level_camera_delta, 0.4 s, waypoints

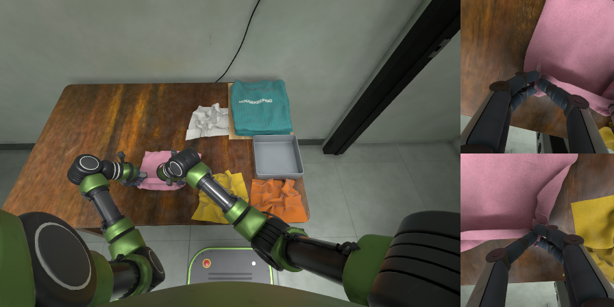R -212 793 329, -1 99 16, 100 1 2, 0, tips 0 -8 146, 12 4 147, -12 6 147. L -371 793 328, -1 99 16, 96 -4 28, 0, tips 0 8 146, 12 -5 147, -12 -5 147. Base. Head 0 60. Camera 859, 0 87 50, 100 0 0

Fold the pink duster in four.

R501505494499500499500t500513494i500491495m500490496 L500504494499501501500t500488494i500511495m500509496 B500500500 E501500
